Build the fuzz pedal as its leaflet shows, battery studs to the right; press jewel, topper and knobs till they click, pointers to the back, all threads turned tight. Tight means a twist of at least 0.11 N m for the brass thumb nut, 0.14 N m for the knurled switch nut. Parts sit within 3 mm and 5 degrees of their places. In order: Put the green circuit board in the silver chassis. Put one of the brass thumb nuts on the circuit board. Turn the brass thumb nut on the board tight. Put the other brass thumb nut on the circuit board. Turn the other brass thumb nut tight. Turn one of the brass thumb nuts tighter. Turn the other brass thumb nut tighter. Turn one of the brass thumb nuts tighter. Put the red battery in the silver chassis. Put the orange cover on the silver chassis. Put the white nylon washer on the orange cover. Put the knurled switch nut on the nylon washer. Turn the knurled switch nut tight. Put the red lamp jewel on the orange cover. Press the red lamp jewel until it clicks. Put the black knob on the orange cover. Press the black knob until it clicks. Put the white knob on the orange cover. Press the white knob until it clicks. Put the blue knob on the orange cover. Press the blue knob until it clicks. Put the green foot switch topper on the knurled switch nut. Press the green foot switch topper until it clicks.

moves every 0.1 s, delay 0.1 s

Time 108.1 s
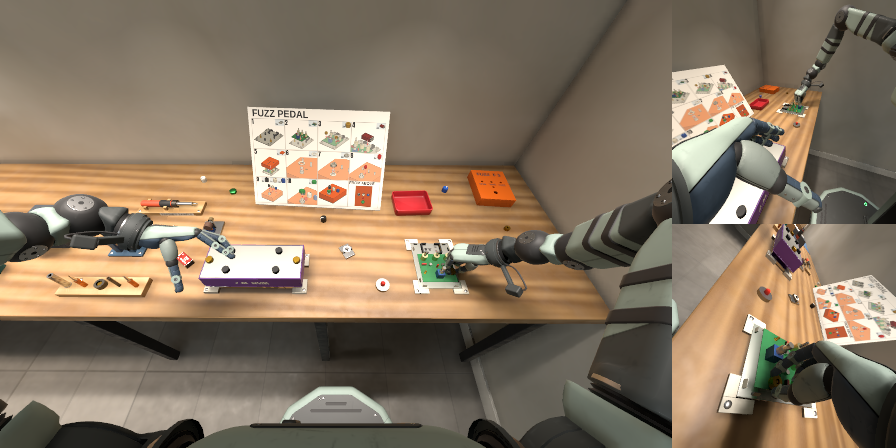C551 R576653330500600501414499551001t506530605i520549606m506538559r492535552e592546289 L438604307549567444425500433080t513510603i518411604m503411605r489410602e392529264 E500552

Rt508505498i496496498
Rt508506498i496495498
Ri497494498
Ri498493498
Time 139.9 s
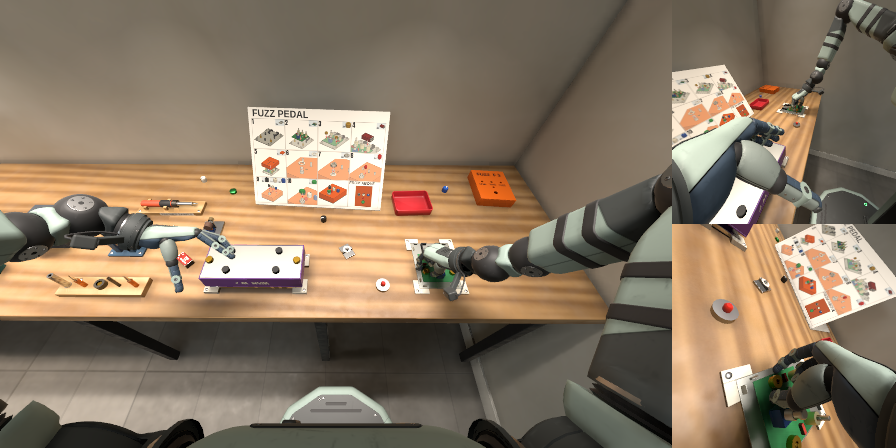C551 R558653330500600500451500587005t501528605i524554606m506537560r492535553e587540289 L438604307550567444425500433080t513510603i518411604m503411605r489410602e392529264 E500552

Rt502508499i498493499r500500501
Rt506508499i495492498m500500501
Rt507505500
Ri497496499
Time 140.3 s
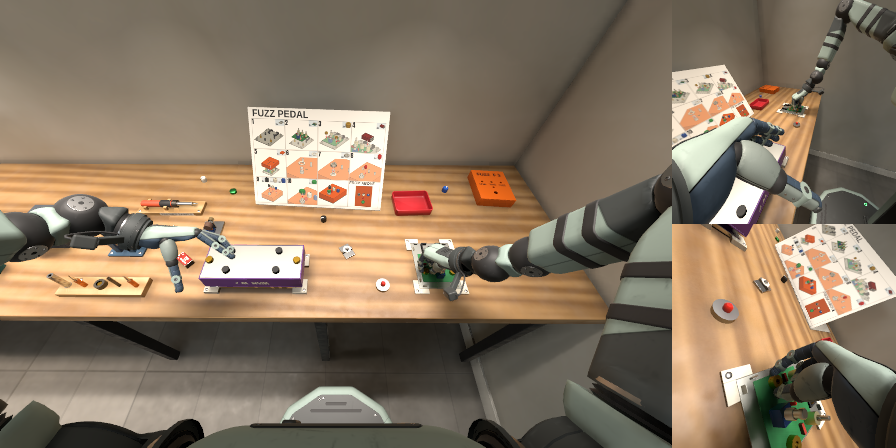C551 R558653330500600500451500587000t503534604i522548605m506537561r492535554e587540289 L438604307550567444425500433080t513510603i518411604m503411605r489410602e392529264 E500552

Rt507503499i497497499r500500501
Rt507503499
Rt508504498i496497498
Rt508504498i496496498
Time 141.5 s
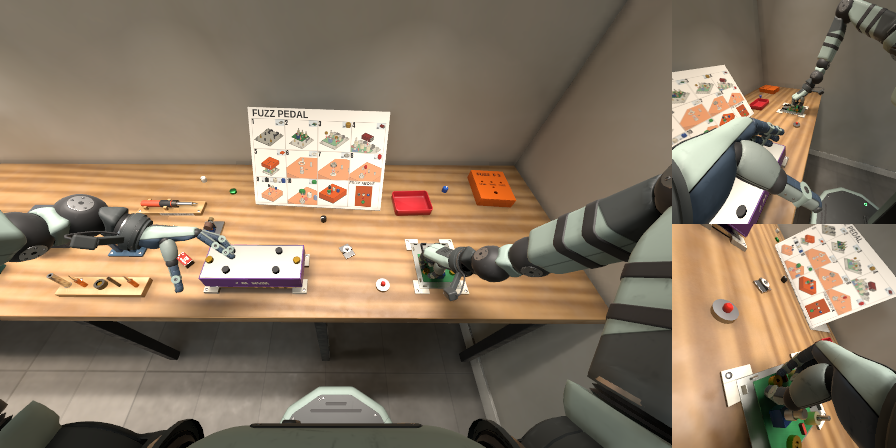C551 R558653330500600500451500587009t514525605i513556606m506537562r492535555e587540289 L438604307550567444425500433080t513510603i518411604m503411605r489410602e392529264 E500552

Rt489503500i510498500
Rt488506500i511495500
Rt493507500i506494500
Rt500507499i501493499
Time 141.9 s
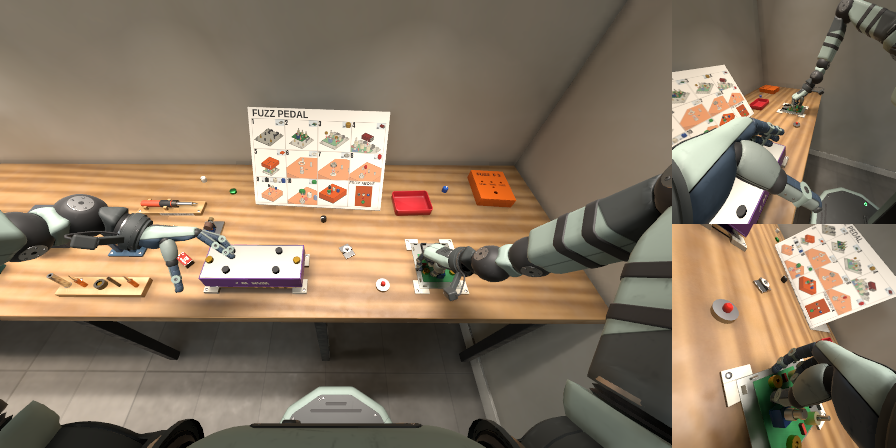C551 R558653330500600500451500587002t500530605i525552606m506537562r492535555e587540289 L438604307550567444425500433080t513510603i518411604m503411605r489410602e392529264 E500552

Rt505508499i496492499
Rt507508499i495493499
Rt507504500i497496499
Ri497497498
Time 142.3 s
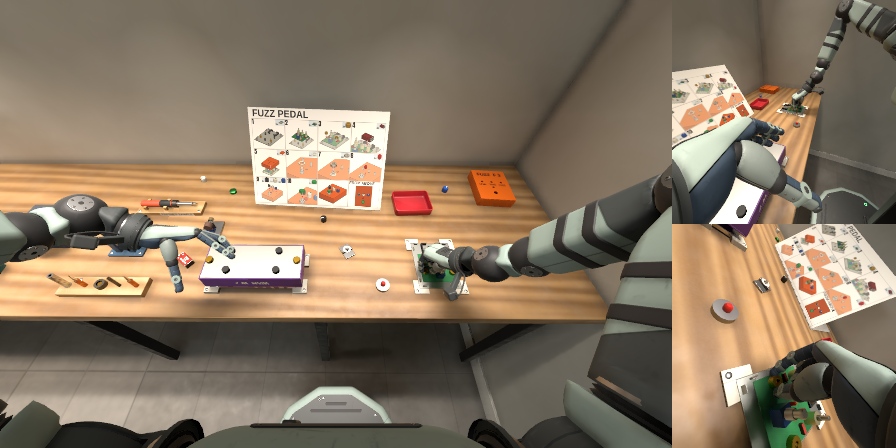C551 R558653330500600500451500587000t503533605i521548606m506537562r492535555e587540289 L438604307550567444425500433080t513510603i518411604m503411605r489410602e392529264 E500552

Rt507503499i497497498
Rt507503498i496497498
Rt508504498i496496498
Rt508505498i496496498
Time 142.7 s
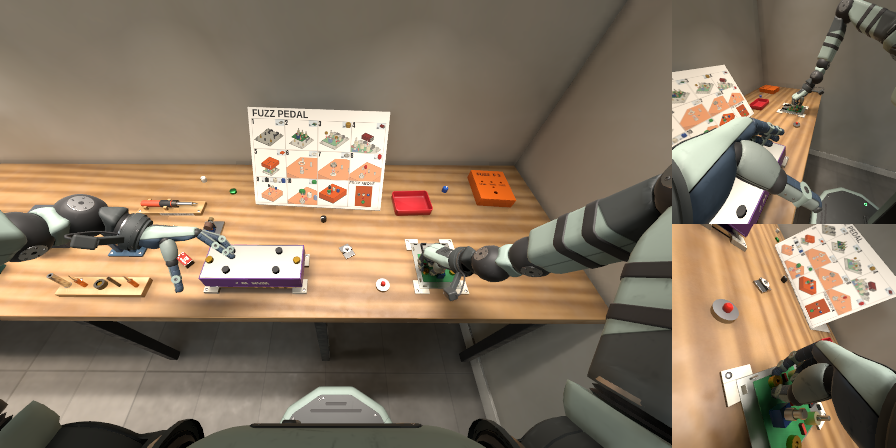C551 R558653330500600500451500587001t507530604i517552605m506537562r492535555e587540289 L438604307550567444425500433080t513510603i518411604m503411605r489410602e392529264 E500552

Rt508505498i496495498
Rt507506498
Rt506507498
Rt503499500i499502500
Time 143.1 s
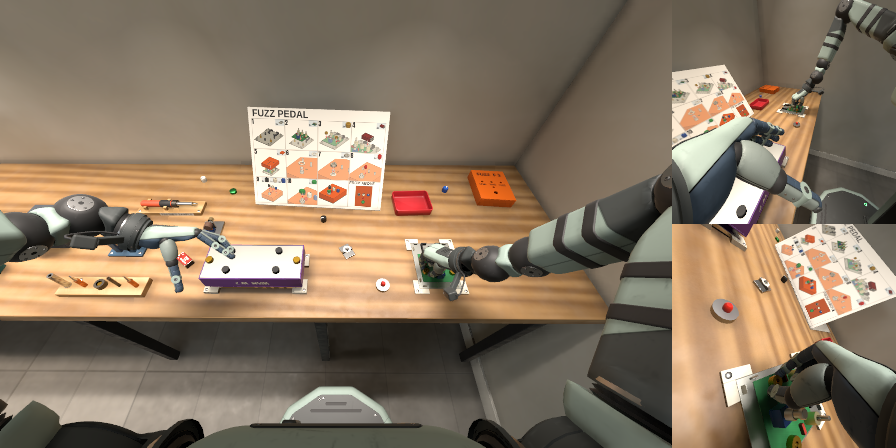C551 R559653330500600500451500587003t512529605i513553605m506537562r492535555e587540289 L438604307550567444425500433080t513510603i518411604m503411605r489410602e392529264 E500552

Rt502496500i499505500
Rt501496500
Rt496497500i504502500
Rt491501500i509499500
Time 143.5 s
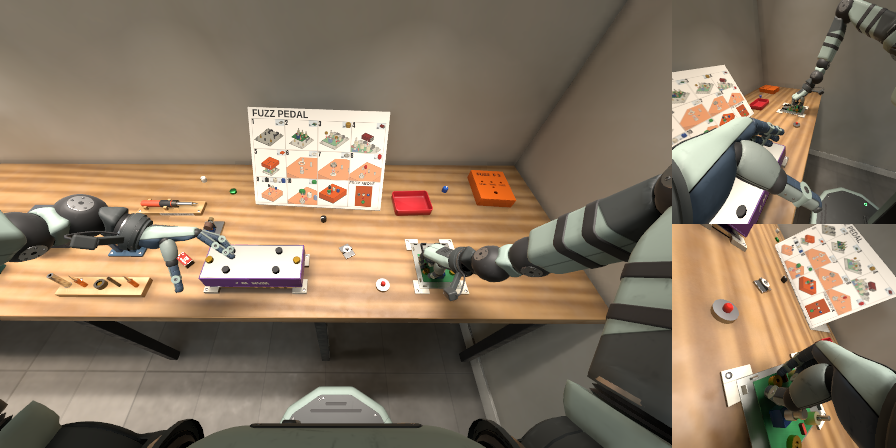C551 R558653330500600500451500587009t513525605i514557605m506537562r492535555e587540289 L438604307550567444425500433080t513510603i518411604m503411605r489410602e392529264 E500552

Rt488504500i511496500
Rt491506500i508494500
Rt497507500i503494500
Rt503508499i498493499
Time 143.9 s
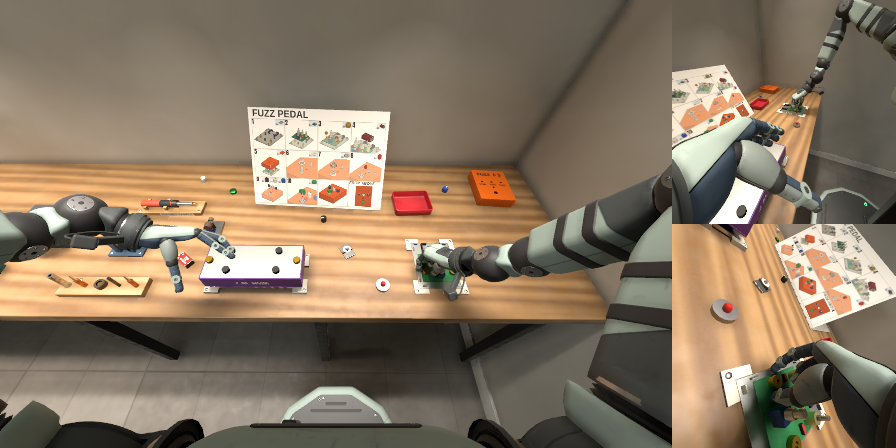C551 R558653330500600500451500587002t501530605i525551605m506537562r492535555e587540289 L438604307549567444425500433080t513510603i518411604m503411605r489410602e392529264 E500552

Rt506508499i495492499
Rt507505499i496495499
hold
Rt506503499i497497498
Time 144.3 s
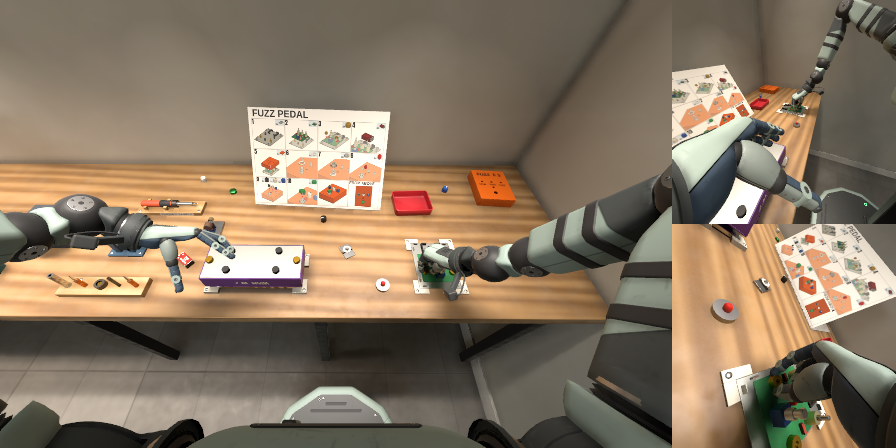C551 R558653330500600500451500587000t504533604i522549606m506537562r492535555e587540289 L438604307550567444425500433080t513510603i518411604m503411605r489410602e392529264 E500552

Rt507504499i497497498
Rt508504498i496497498
Rt508504498i496496498
Rt508505498i495495498
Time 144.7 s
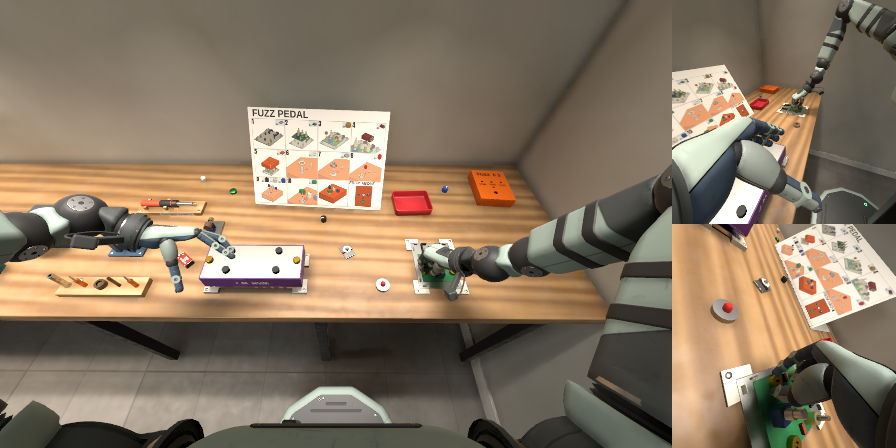C551 R558653330500600500451500587002t507530604i518551605m506537562r492535555e587540289 L438604307550567444425500433080t513510603i518411604m503411605r489410602e392529264 E500552

Rt507506498
Rt506507498
Rt503500500i498501500
Rt502497500i498504500
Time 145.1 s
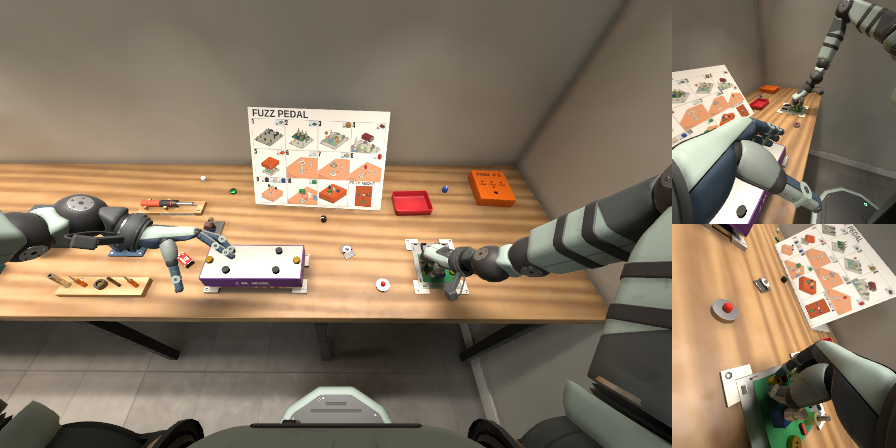C551 R558653330500600500451500587005t512528605i513554605m506537562r492535555e587540289 L438604307550567444425500433080t513510603i518411604m503411605r489410602e392529264 E500552

Rt502496500i499505500
Rt498497500i502503500
Rt493499500i507501500
Rt489503500i511497500
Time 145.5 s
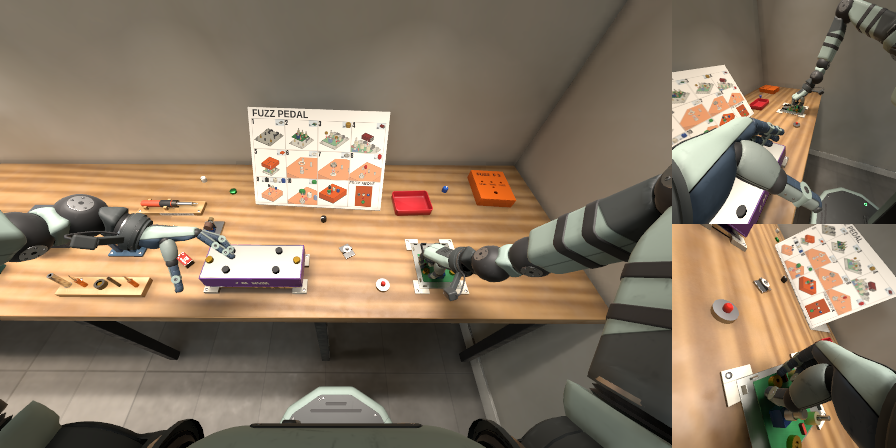C551 R558653330500600500451500587010t510525605i515557605m506537562r492535555e587540289 L438604307550567444425500433080t513510603i518411604m503411605r489410602e392529264 E500552

Rt489506500i510495500
R500500499t494507500i505494500
Rt501507499i500493499
Rt506508499i496492499
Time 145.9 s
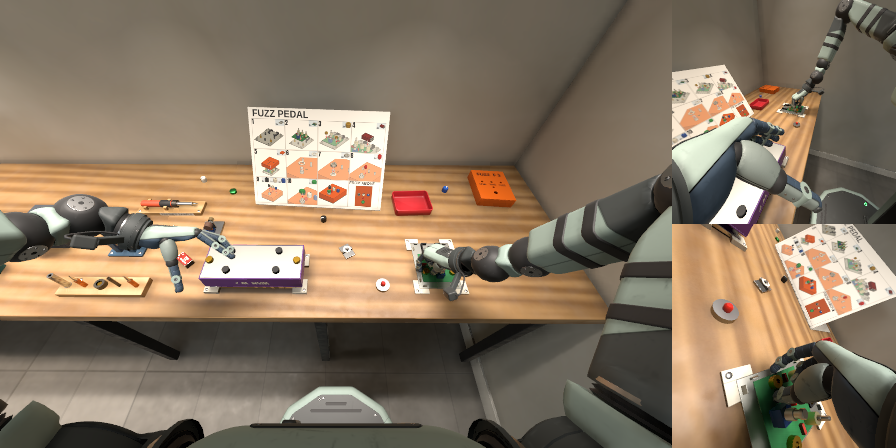C551 R558653330500600500451500587000t501532605i524550605m506537562r492535555e587540289 L438604307550567444425500433080t513510603i518411604m503411605r489410602e392529264 E500552

Rt507507499i496492499
Rt507504499i497496499
Ri497497498
Rt507503499i496497498
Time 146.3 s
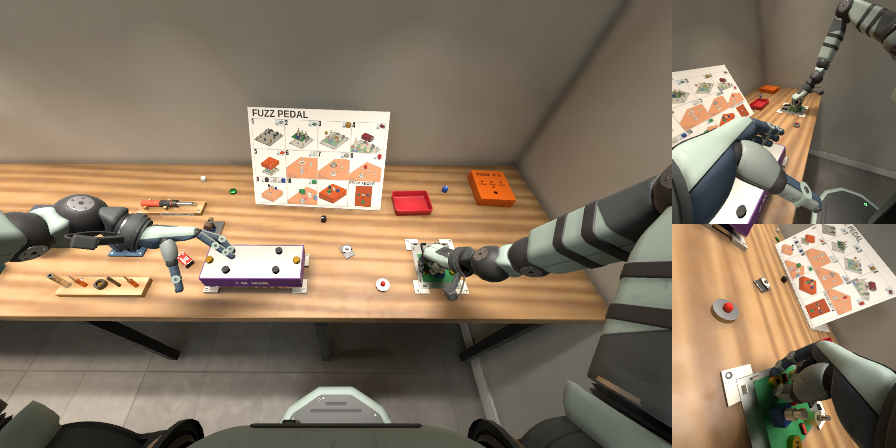C551 R558653330500600500451500587000t504532604i521549605m506537562r492535555e587540289 L438604307550567444425500433080t513510603i518411604m503411605r489410602e392529264 E500552

Rt507504499
Rt508505499i496497499
Rt509505498i496496498
Rt508506498i496495498
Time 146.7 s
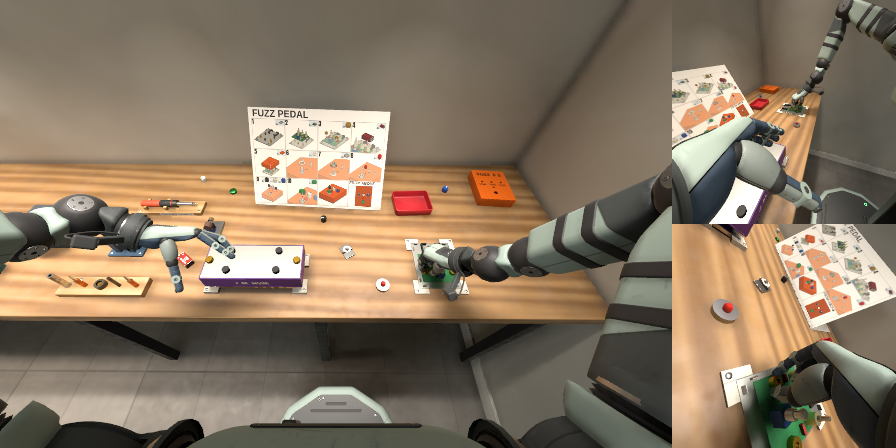C551 R558653330500600500451500587003t509529605i516552606m506537562r492535555e587540289 L438604307550567444425500433080t513510603i518411604m503411605r489410602e392529264 E500552

Ri497495498
Rt505507498
Rt503498500i498503500
Rt502495499i498505500
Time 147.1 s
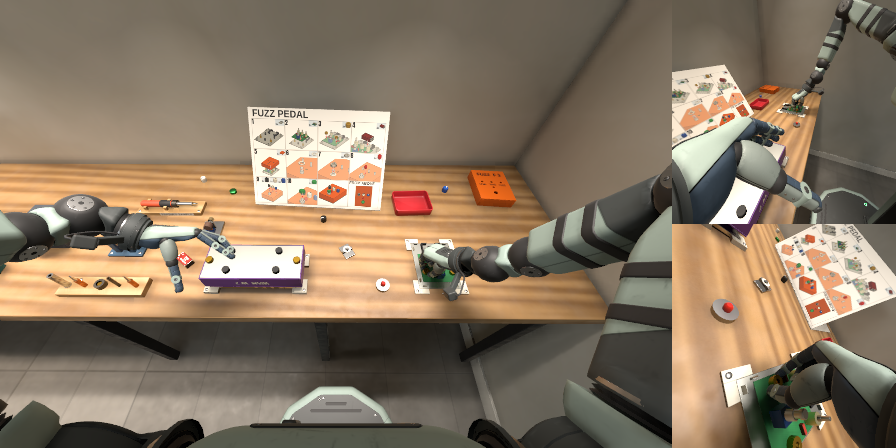C551 R558653330500600500451500587004t512528605i513553605m506537562r492535555e587540289 L438604307550567444425500433080t513510603i518411604m503411605r489410602e392529264 E500552

Rt500496499i500504500
Rt495498500i505502500
Rt490502500i510499500
Rt488505500i511495500
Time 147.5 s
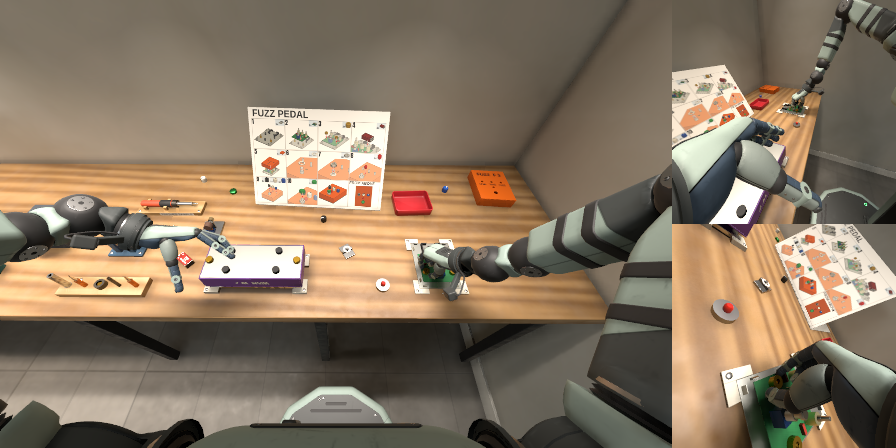C551 R558653330500600500451500587009t508525604i518557605m506537562r492535555e587540289 L438604307550567444425500433080t513510603i518411604m503411605r489410602e392529264 E500552

Rt492507500i507494500
Rt499507500i502493500
Rt504508500i497493499
Rt507508499i496492498
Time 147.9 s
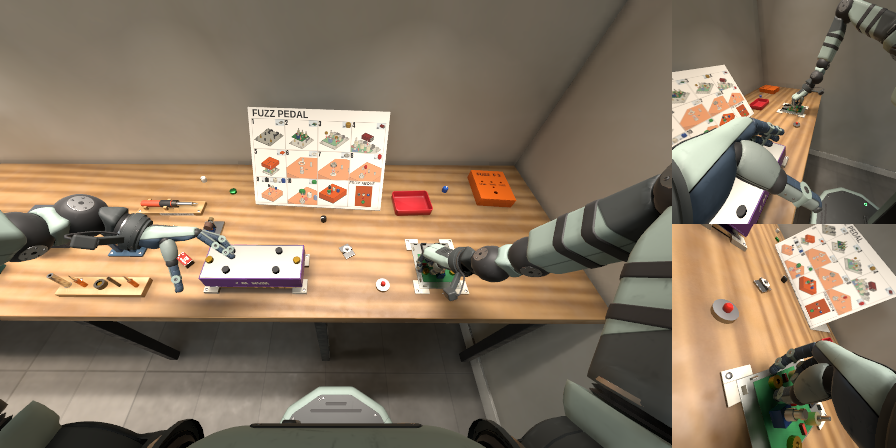C551 R558653330500600500451500587000t502532604i523549605m506537562r492535555e587540289 L438604307550567444425500433080t513510603i518411604m503411605r489410602e392529264 E500552

Rt507504500i497496499
Ri497497499
Rt507503499i497497499
Ri496497498
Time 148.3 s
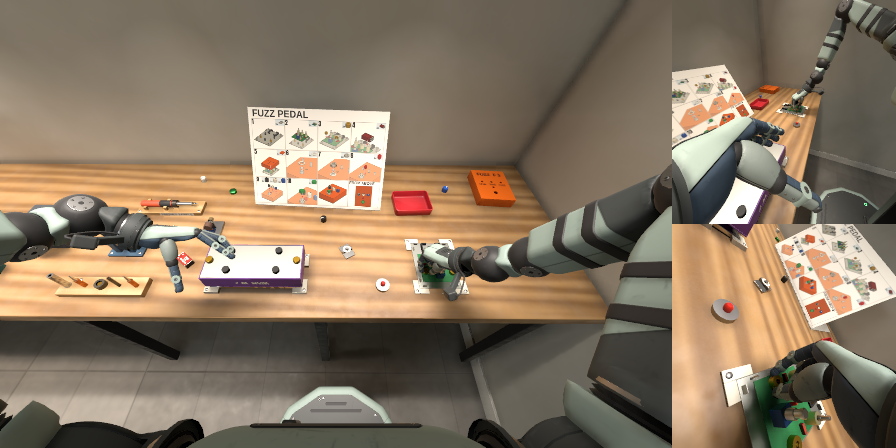C551 R558653330500600500451500587000t504532605i521549606m506537562r492535555e587540289 L438604307550567444425500433080t513510603i518411604m503411605r489410602e392529264 E500552

Rt508504498i496497498
Rt508505498i495496498
Rt508506498
Rt507507498i496495499
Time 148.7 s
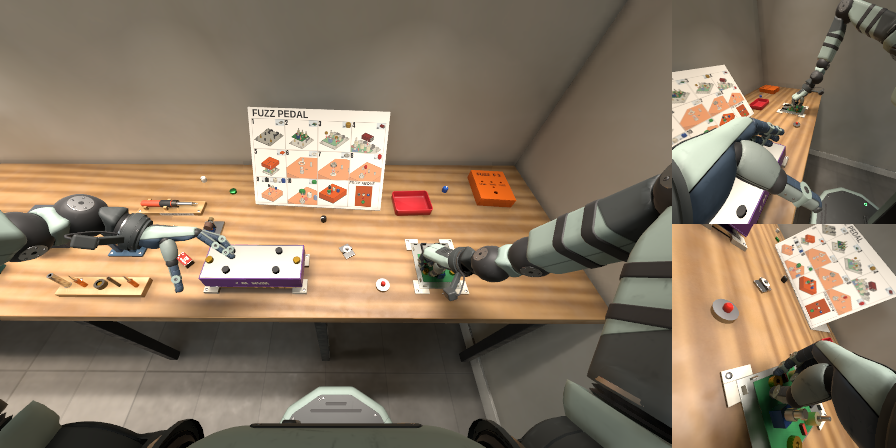C551 R558653330500600500451500587003t509529605i516552605m506537562r492535555e587540289 L438604307550567444425500433080t513510603i518411604m503411605r489410602e392529264 E500552

Rt506507498
Rt503499500i498501500
Rt502496500i499504500
Rt501496500i500505500
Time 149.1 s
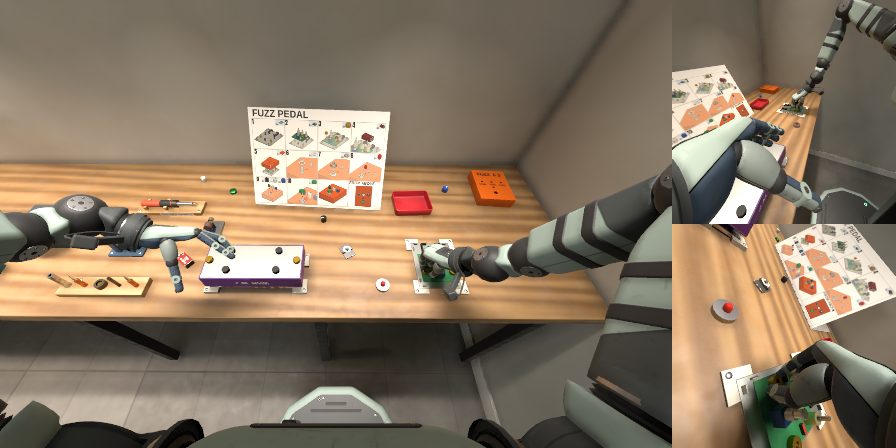C551 R558653330500600500451500587006t513527605i512554606m506537562r492535555e587540289 L438604307550567444425500433080t513510603i518411604m503411605r489410602e392529264 E500552

Rt497497500i503503500
Rt492500500i508500500
Rt488504500i511496500
Rt490506499i510495499
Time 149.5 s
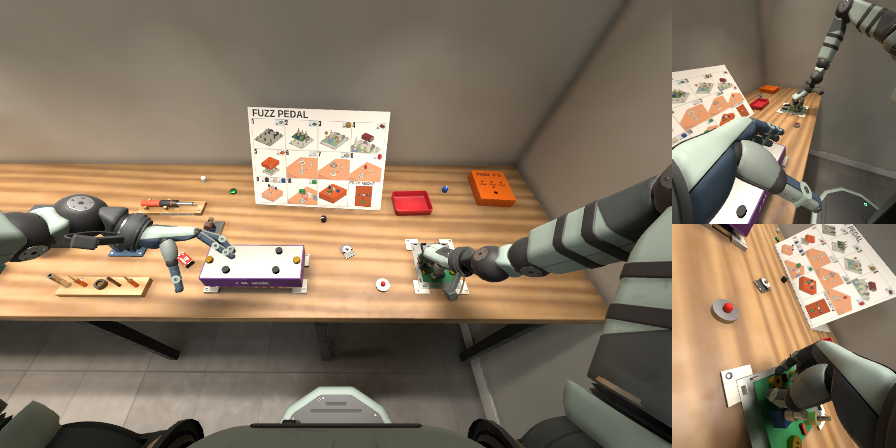C551 R558653330500600500451500587007t503527605i522555606m506537562r492535555e587540289 L438604307550567444425500433080t513510603i518411604m503411605r489410602e392529264 E500552

Rt496507499i504494499
Rt502508499i498493499
Rt506508500i495492499
Rt507505500
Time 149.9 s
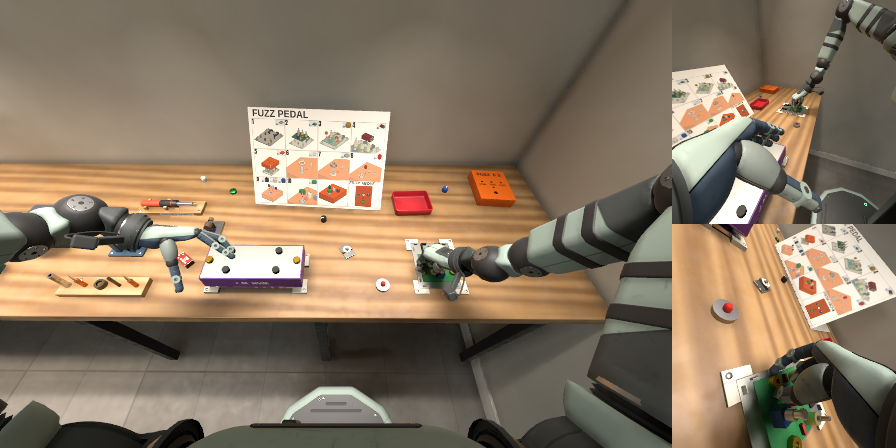C551 R558653330500600500451500587000t502533604i522548605m506537562r492535555e587540289 L438604307549567444425500433080t513510603i518411604m503411605r489410602e392529264 E500552

Ri497496499
Rt506504499
Rt507504499i497497498
Rt508504498i496497498
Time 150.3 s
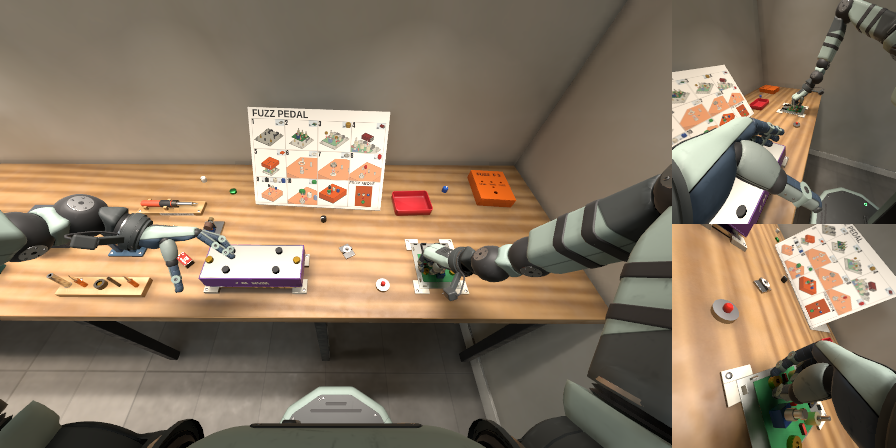C551 R558653330500600500451500587000t504532605i520549606m506537562r492535555e587540289 L438604307550567444425500433080t513510603i518411604m503411605r489410602e392529264 E500552

Rt509504498i496497498
Ri496496498
Rt508506498i496495498
hold
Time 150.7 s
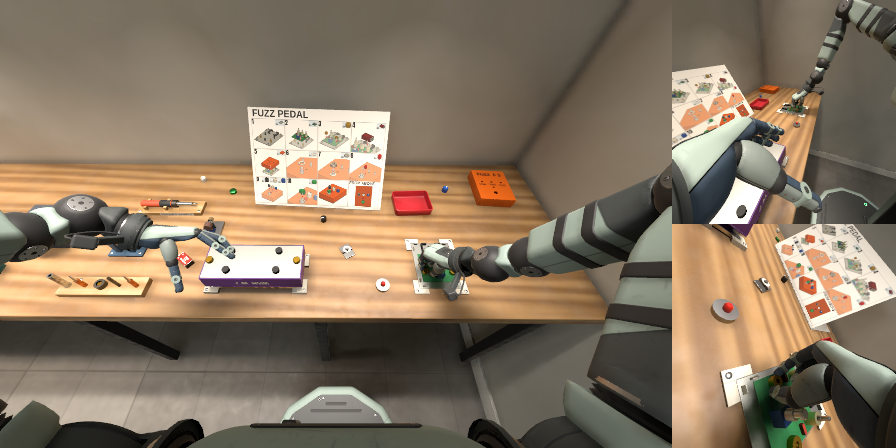C551 R558653330500600500451500587003t510529604i515552605m506537562r492535555e587540289 L438604307550567444425500433080t513510603i518411604m503411605r489410602e392529264 E500552

Rt504500500i498501500
Rt503497500i499503500
Rt502496500i499505500
Rt499497500i501504500
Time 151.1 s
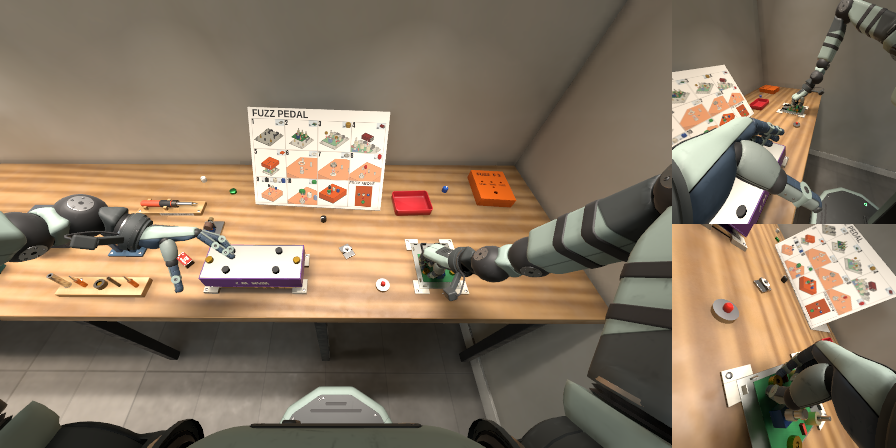C551 R558653330500600500451500587007t514526605i513555605m506537562r492535555e587540289 L438604307550567444425500433080t513510603i518411604m503411605r489410602e392529264 E500552

Rt494499500i506501500
Rt489502500i510497500
Rt488505500i511495500
Rt493506500i506494500
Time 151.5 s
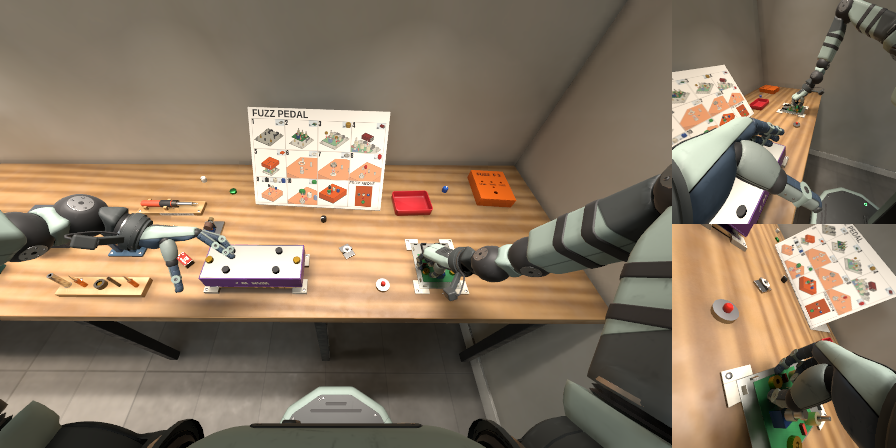C551 R558653330500600500451500587005t502528605i524554606m506537562r492535555e587540289 L438604307549567444425500433080t513510603i518411604m503411605r489410602e392529264 E500552

Rt500507499i501493499
Rt505508499i496492499
Rt506508499i495492499
Rt506504500i496496499
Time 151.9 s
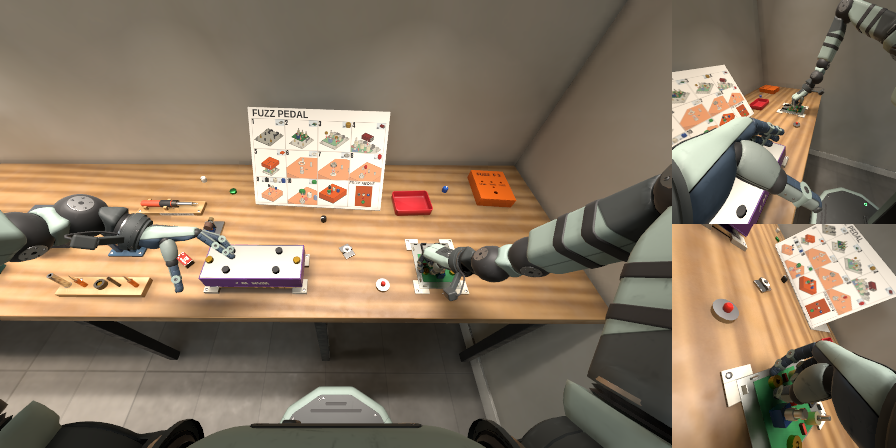C551 R558653330500600500451500587000t503533604i522548605m506537562r492535555e587540289 L438604307549567444425500433080t513510603i518411604m503411605r489410602e392529264 E500552

Ri497497499
Rt507504499
R501500500t508504498i497497498
Rt508505498i496497498
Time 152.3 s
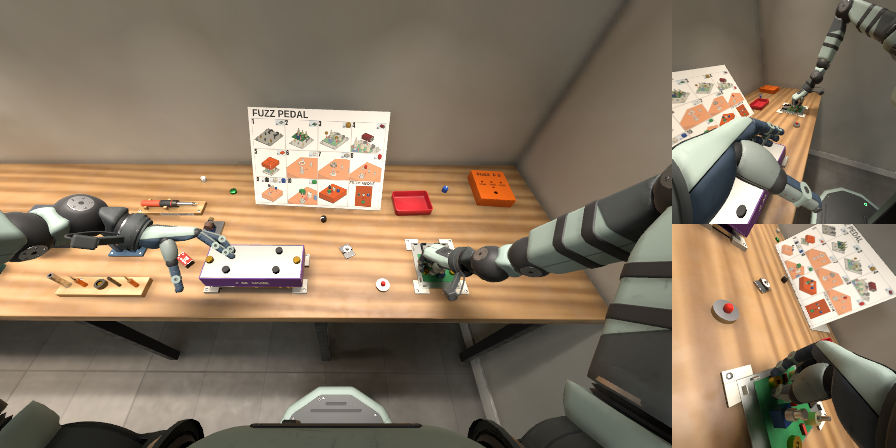C551 R558653330500600500451500587001t506530605i519550606m506537562r492535555e587540289 L438604307550567444425500433080t513510603i518411604m503411605r489410602e392529264 E500552

Rt508505498i495496498
Rt508506498i496495498
Ri497495498
hold
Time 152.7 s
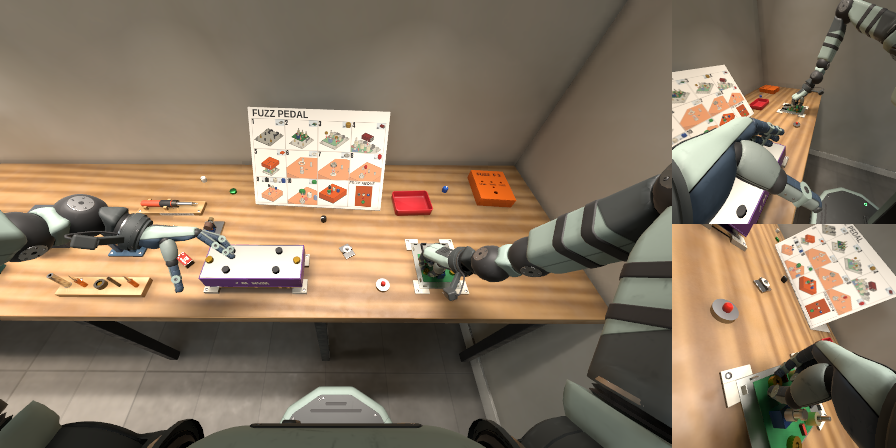C551 R558653330500600500451500587004t512529605i514552605m506537562r492535555e587540289 L438604307550567444425500433080t513510603i518411604m503411605r489410602e392529264 E500552

Rt502499500i498502500
Rt502496500i499505500
Rt500496500i500505500
Rt496498500i504503500
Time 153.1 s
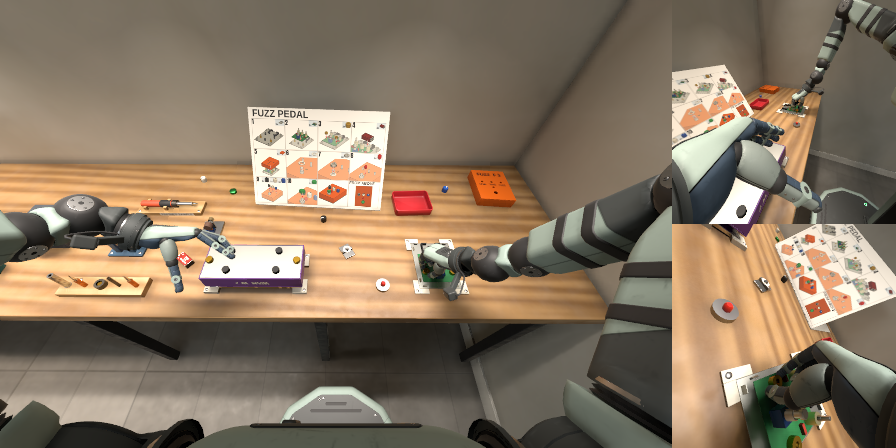C551 R558653330500600500451500587008t513526605i513556605m506537562r492535555e587540289 L438604307550567444425500433080t513510603i518411604m503411605r489410602e392529264 E500552

Rt491501500i509499500
Rt488504500i511495500
Rt491506500i508494500
Rt497507499i503494499
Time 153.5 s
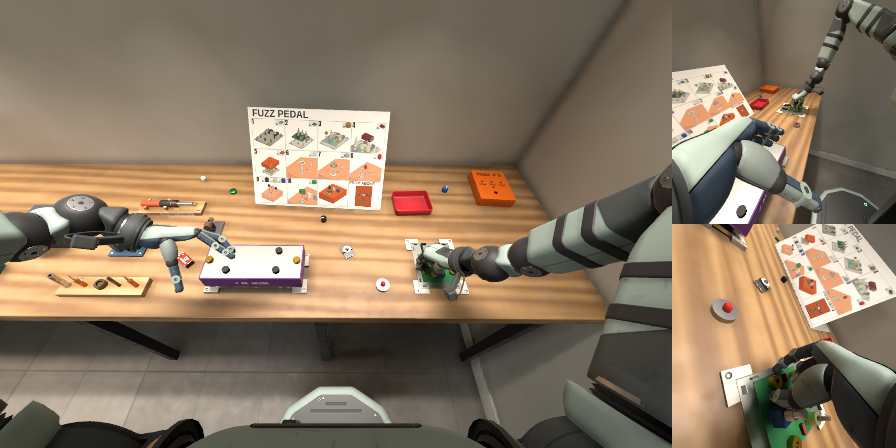C551 R558653330500600500451500587005t501528605i524553606m506537562r492535555e587540289 L438604307550567444425500433080t513510603i518411604m503411605r489410602e392529264 E500552

Rt504508499i498493499
Rt506508499i495492499
Rt507504500i496495500
Ri497496499
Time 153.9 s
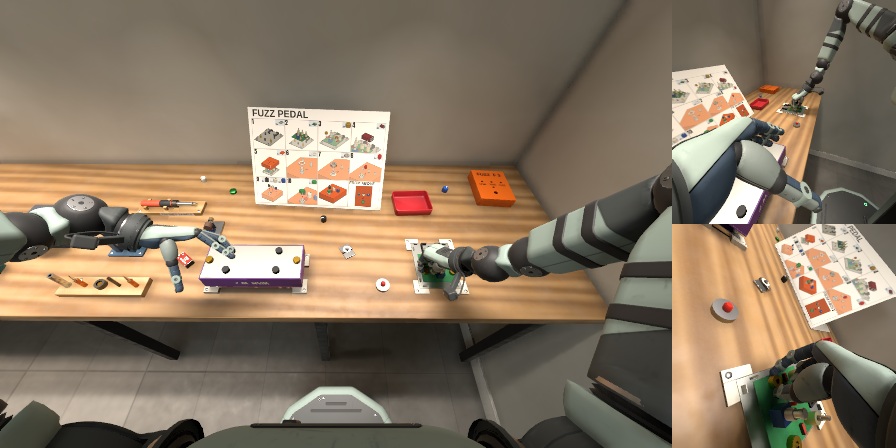C551 R558653330500600500451500587000t503533605i521549606m506537562r492535555e587540289 L438604307549567444425500433080t513510603i518411604m503411605r489410602e392529264 E500552

Ri497497498
Rt507504499i497497498
Rt508504498i496497498
Rt508505498i496496498
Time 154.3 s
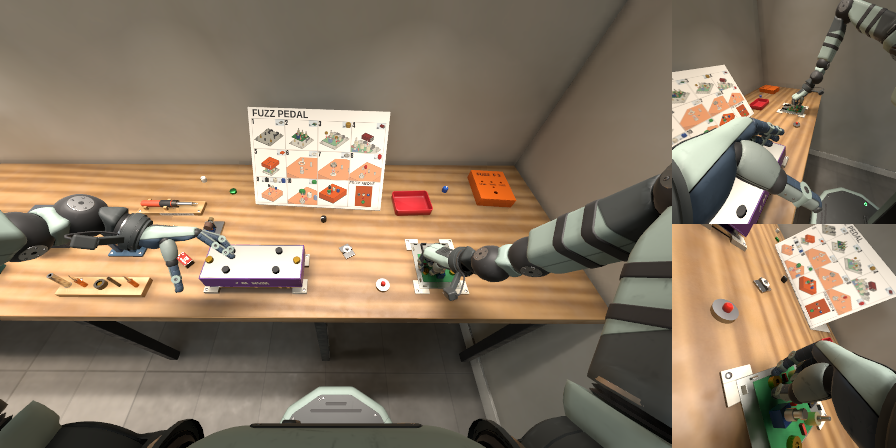C551 R558653330500600500451500587001t506531605i519551606m506537562r492535555e587540289 L438604307550567444425500433080t513510603i518411604m503411605r489410602e392529264 E500552

Rt508505498i496495498
Rt507506498i496495498
Rt507507498
Rt503500499i498501500
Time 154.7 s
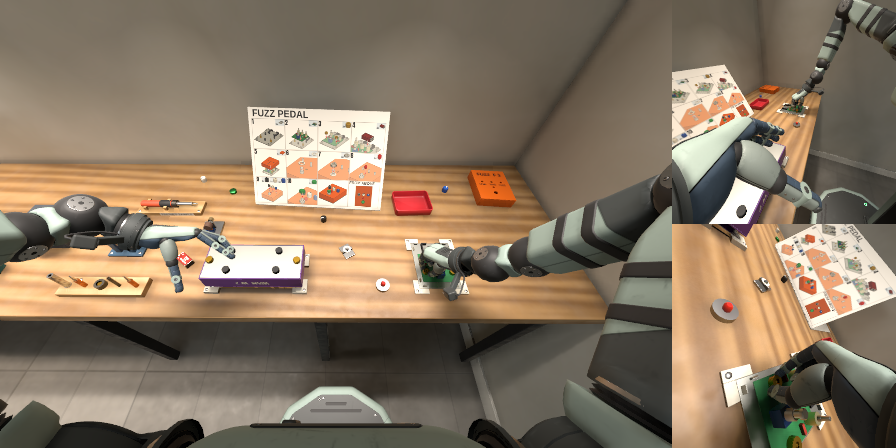C551 R558653330500600500451500587003t511529605i513552605m506537562r492535555e587540289 L438604307550567444425500433080t513510603i518411604m503411605r489410602e392529264 E500552

Rt502497499i499504500
Rt501496499i499505500
Rt498497500i502503500
Rt493499500i507501500
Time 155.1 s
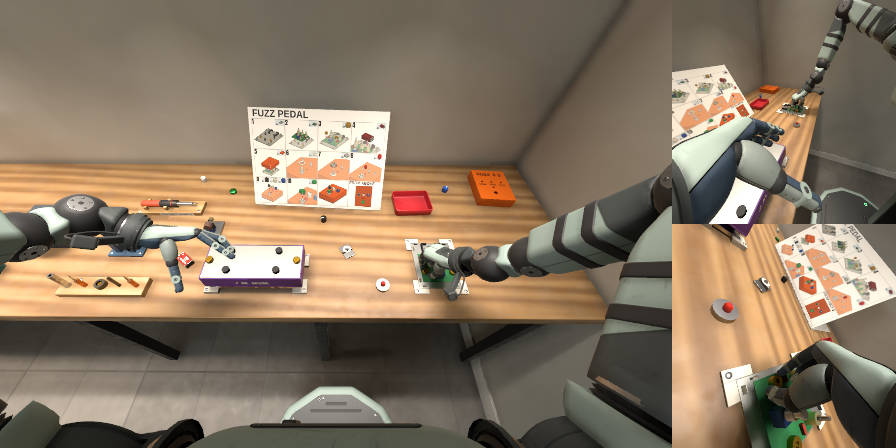C551 R558653330500600500451500587009t513525604i513557605m506537562r492535555e587540289 L438604307550567444425500433080t513510603i518411604m503411605r489410602e392529264 E500552

Rt489503500i511497500
Rt489506500i510495500
Rt494507500i505494500
Rt501507500i500493499
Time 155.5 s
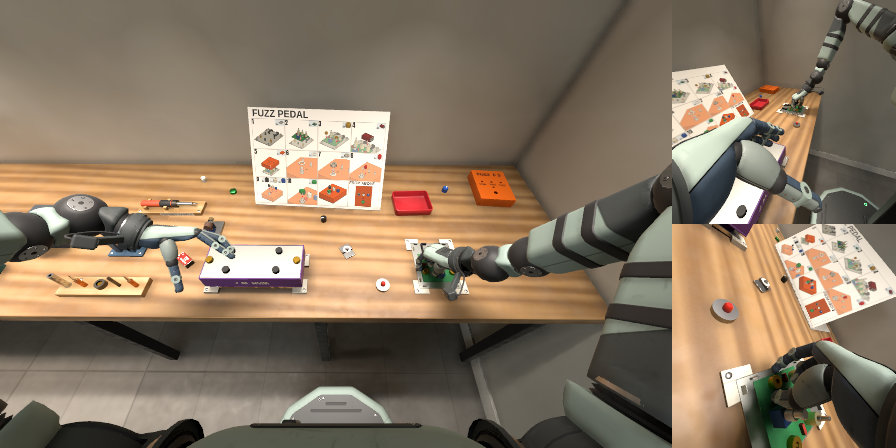C551 R558653330500600500451500587001t500531604i525552605m506537562r492535555e587540289 L438604307550567444425500433080t513510603i518411604m503411605r489410602e392529264 E500552

Rt506508500i496492499
Rt507507499i496493498
Rt507504500i497496499
Ri497497499
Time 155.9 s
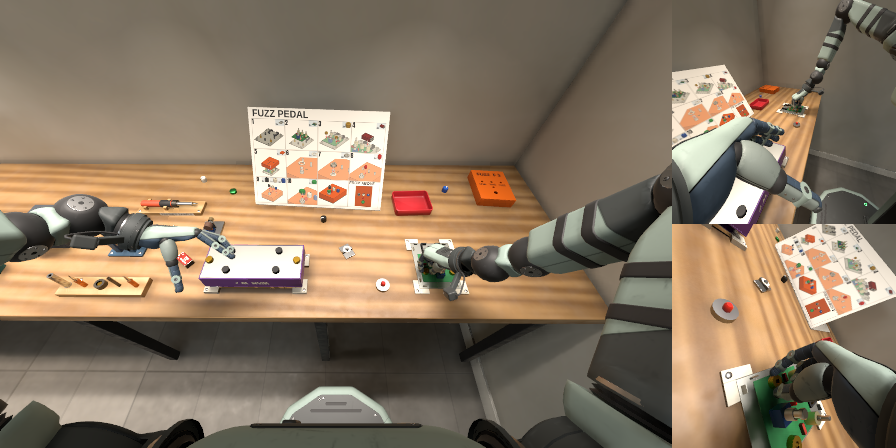C551 R558653330500600500451500587000t503533605i522548605m506537562r492535555e587540289 L438604307549567444425500433080t513510603i518411604m503411605r489410602e392529264 E500552

Rt507503499i497497499
Rt508504499i496497499
Rt508504498i496496498
Rt508505498i495496498
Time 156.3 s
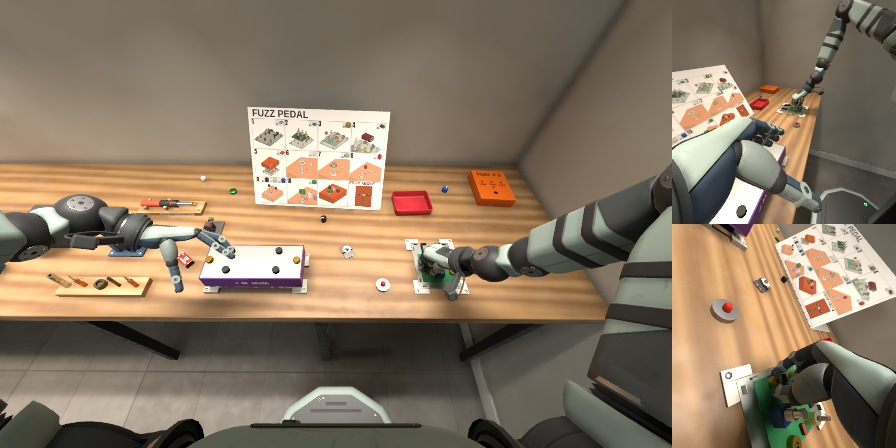C551 R558653330500600500451500587002t507530605i517551606m506537562r492535555e587540289 L438604307550567444425500433080t513510603i518411604m503411605r489410602e392529264 E500552

Rt508506498i496495498
hold
Rt506507498
Rt503498500i499503500
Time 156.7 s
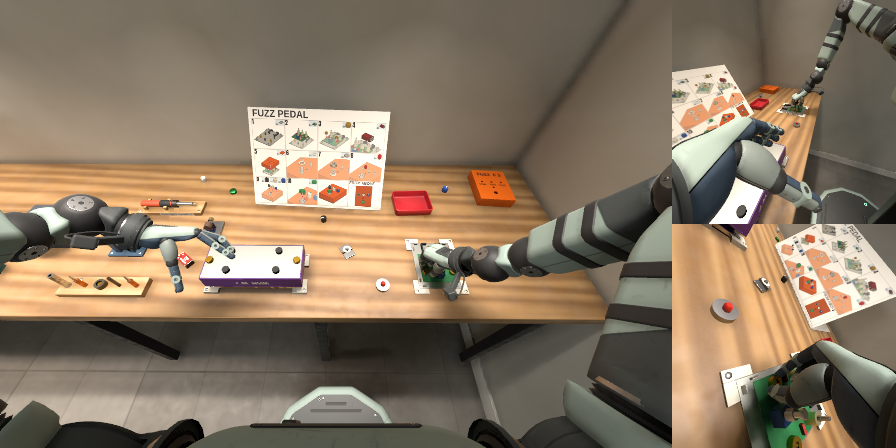C551 R558653330500600500451500587003t511529605i514552606m506537562r492535555e587540289 L438604307550567444425500433080t513510603i518411604m503411605r489410602e392529264 E500552

Rt502495500i498505500
Rt500496500i500505500
Rt495498500i505502500
Rt490502500i510498500
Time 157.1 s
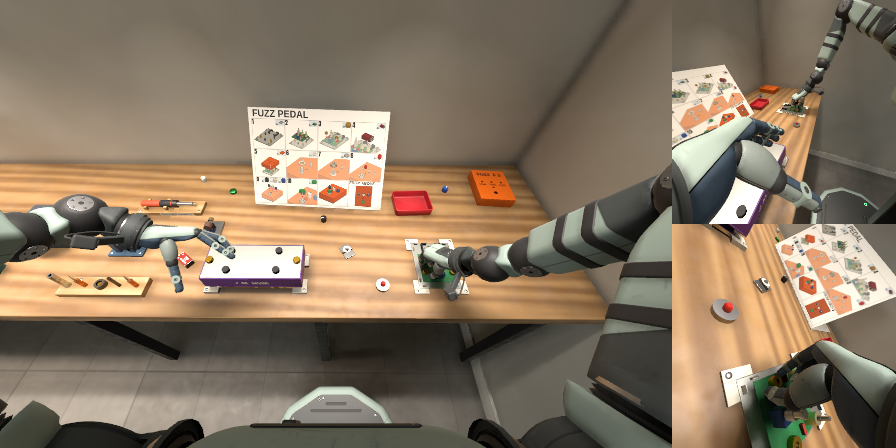C551 R558653330500600500451500587010t512525605i514557606m506537562r492535555e587540289 L438604307550567444425500433080t513510603i518411604m503411605r489410602e392529264 E500552

Rt488505500i511495500
Rt492507500i507494500
Rt499507499i502494499
Rt505508499i497493499
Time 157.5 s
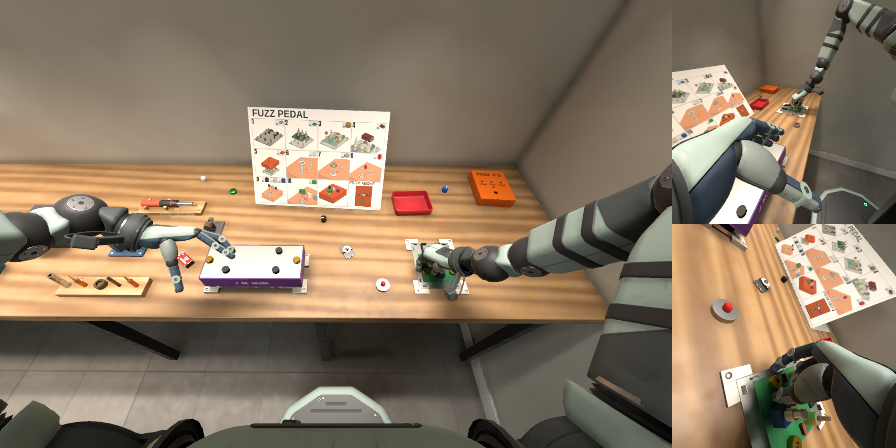C551 R558653330500600500451500587001t501531605i525551606m506537562r492535555e587540289 L438604307550567444425500433080t513510603i518411604m503411605r489410602e392529264 E500552

Rt507508499i495492499
Rt506504499i496495499
Rt506503500i497496499
Rt507503499i497497498
